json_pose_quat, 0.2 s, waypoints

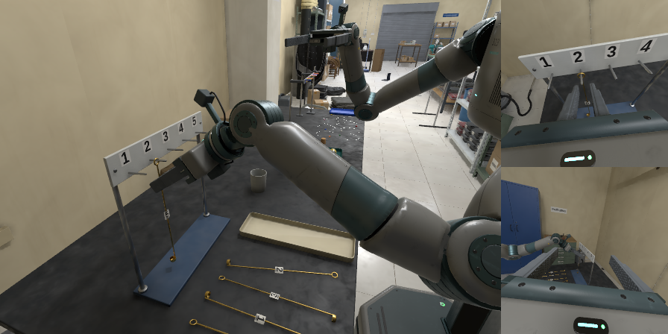R 601 -102 501, 47 88 -7, 88 -48 -1, 128. L 841 385 252, 81 -9 -57, -10 -99 1, 27. Camera 530 814 528, 24 -86 -44, -97 -26 -1
{"right": {"position": [0.601, -0.102, 0.501], "rotation": [0.353, -0.631, -0.371, -0.583], "gripper": 0.128}, "left": {"position": [0.841, 0.385, 0.252], "rotation": [0.029, 0.886, -0.044, 0.461], "gripper": 0.027}}

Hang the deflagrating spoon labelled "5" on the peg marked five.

{"right": {"position": [0.600, -0.101, 0.501]}, "left": {"position": [0.846, 0.385, 0.250], "rotation": [0.028, 0.884, -0.048, 0.464]}}
